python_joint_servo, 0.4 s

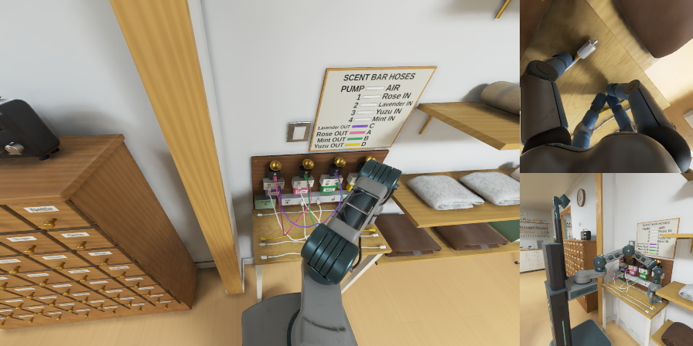R joints 18 32 59 72 8 52 125, 487 -431 25, -11 0 -99, -99 2 11, 77, tips 0 -84 157, 12 0 158, 0 13 158, -12 0 158. Torso joints 550. Base. Camera 24 154 810, 75 -8 -66, -11 -99 0
arm.servo_j([0.323, 0.560, 1.027, 1.264, 0.136, 0.915, 2.176])
arm.gripper.move(0.077)
arm.move_thumb(0.000, -0.084, 0.157)
arm.move_index(0.012, 0.000, 0.158)
arm.move_middle(0.000, 0.013, 0.158)
arm.move_ring(-0.012, 0.000, 0.158)
torso.move(0.550)
base.move(0.000, 0.000, 0.000)

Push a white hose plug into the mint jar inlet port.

arm.servo_j([0.319, 0.588, 0.979, 1.343, 0.195, 0.912, 2.108])
arm.gripper.move(0.076)
arm.move_thumb(0.000, -0.083, 0.157)
arm.move_index(0.011, 0.000, 0.157)
arm.move_middle(0.000, 0.012, 0.158)
arm.move_ring(-0.011, 0.000, 0.157)
